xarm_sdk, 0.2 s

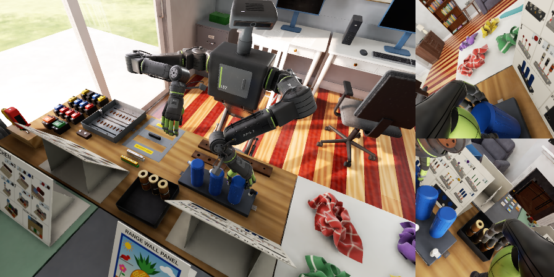R 428 -118 268, 0 0 -100, 97 26 0, 53, tips 15 13 124, 21 81 125, 4 80 125, -12 81 122, -28 83 109. L 497 206 169, 1 0 -100, 20 -98 0, 51, tips 14 -14 124, 21 -79 125, 3 -80 125, -12 -74 122, -28 -76 109. Base. Camera 966 264 891, -63 -28 -72, -45 89 5
right.set_servo_cartesian([428.1, -118.4, 267.9, 179.9, 0.3, 105.1])
right.set_gripper_position(467)
right.move_thumb(15.4, 12.7, 124.4)
right.move_index(21.3, 80.5, 125.1)
right.move_middle(3.8, 80.5, 124.9)
right.move_ring(-12.3, 80.9, 121.9)
right.move_little(-27.8, 82.7, 108.9)
left.set_servo_cartesian([496.7, 206.5, 168.9, 179.9, -0.3, 11.6])
left.set_gripper_position(450)
left.move_thumb(13.5, -13.8, 124.4)
left.move_index(21.0, -78.8, 125.2)
left.move_middle(3.3, -80.4, 125.1)
left.move_ring(-12.4, -73.9, 121.7)
left.move_little(-27.9, -75.8, 109.3)
base.move(0.0, 0.0, 0.0)

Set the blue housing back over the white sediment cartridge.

right.set_servo_cartesian([428.1, -118.6, 267.8, 179.8, 0.3, 105.3])
right.set_gripper_position(468)
right.move_thumb(15.5, 12.8, 124.4)
right.move_middle(3.8, 81.1, 124.8)
right.move_ring(-12.3, 81.1, 121.9)
right.move_little(-27.9, 82.4, 108.9)
left.set_servo_cartesian([495.9, 205.4, 167.3, 179.9, -0.3, -17.4])
left.set_gripper_position(320)
left.move_thumb(17.5, -52.8, 113.4)
left.move_index(20.1, -57.3, 120.4)
left.move_middle(4.6, -66.7, 121.3)
left.move_ring(-11.8, -70.1, 121.1)
left.move_little(-27.8, -76.1, 109.3)
